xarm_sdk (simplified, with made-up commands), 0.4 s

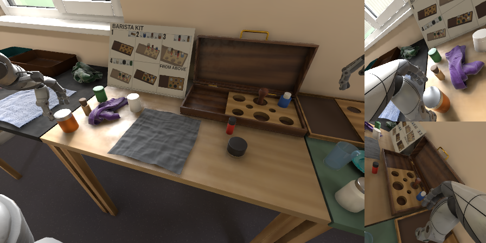R 659 -327 195, 0 -1 -100, 73 68 0, 52, tips 13 16 134, 26 84 135, 7 85 136, -11 43 71. L 438 561 94, 0 0 -100, -90 -43 0, 72, tips 11 -7 134, 26 -95 136, 7 -96 135, -11 -43 71. Base. Head 17 41. Camera 134 25 431, 72 22 -66, 29 -96 0
right.set_servo_cartesian([658.6, -327.3, 194.7, -179.8, 0.2, 133.1])
right.set_gripper_position(426)
right.move_thumb(13.0, 16.4, 133.9)
right.move_index(25.5, 84.1, 135.2)
right.move_middle(6.9, 85.0, 135.7)
right.move_ring(-11.1, 43.2, 71.4)
left.set_servo_cartesian([438.1, 560.5, 94.0, 179.8, 0.0, -64.4])
left.set_gripper_position(594)
left.move_thumb(11.4, -6.8, 133.9)
left.move_index(25.9, -95.3, 135.6)
left.move_middle(6.7, -95.6, 135.3)
left.move_ring(-10.8, -43.3, 71.3)
base.move(0.0, 0.0, 0.0)
head.move(17.1, 41.3)

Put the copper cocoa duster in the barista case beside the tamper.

right.set_servo_cartesian([658.4, -327.2, 194.8, -179.8, 0.2, 133.1])
right.set_gripper_position(427)
right.move_thumb(13.1, 16.6, 134.0)
right.move_index(26.0, 84.1, 135.2)
right.move_middle(6.9, 85.1, 135.7)
right.move_ring(-11.1, 43.2, 71.5)
left.set_servo_cartesian([437.9, 561.0, 60.8, 179.8, 0.1, -64.4])
left.move_thumb(11.8, -7.3, 133.9)
left.move_index(25.9, -94.9, 135.6)
left.move_middle(6.7, -95.1, 135.3)
left.move_ring(-10.8, -43.5, 71.3)
base.move(-0.1, 0.0, 0.0)
